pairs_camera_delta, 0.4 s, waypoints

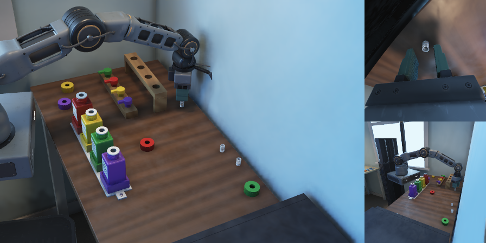R 1 -93 1603, -4 79 62, -6 62 -79, 32. Base. Camera 1728, 5 -79 -62

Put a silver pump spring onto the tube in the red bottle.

position x=-2 y=+20 z=+15 | base forward=+0 left=+0 turn_left=-0.1
